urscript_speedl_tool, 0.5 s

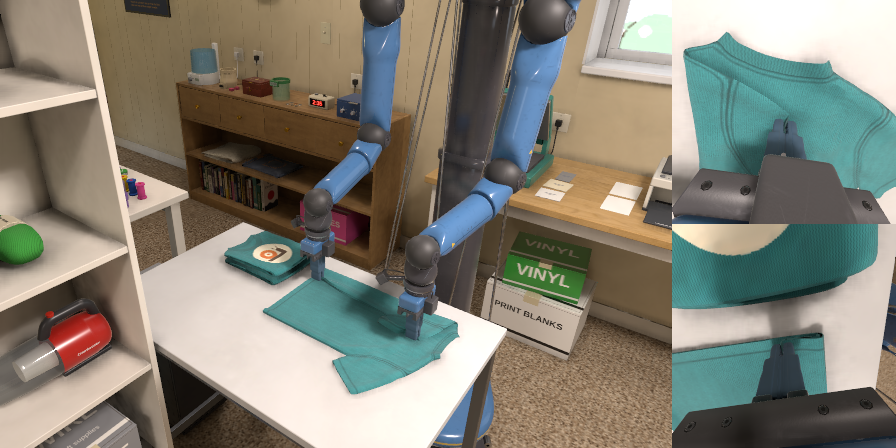R -37 804 1205, 0 100 0, 57 0 82, 2. L 198 803 962, -1 100 -1, -57 -1 -82, 4. Base. Camera 823, 1 47 88, 100 -2 0

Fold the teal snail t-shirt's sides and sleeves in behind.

speedl(in_tool([0.003, -0.034, -0.006, 0.12, -0.01, 0.00]), a=5) # right
rq_move(145) # right
speedl(in_tool([0.000, -0.010, -0.019, -0.49, 0.00, 0.00]), a=5) # left
rq_move(255) # left
set_base([0.000, 0.000, 0.000])
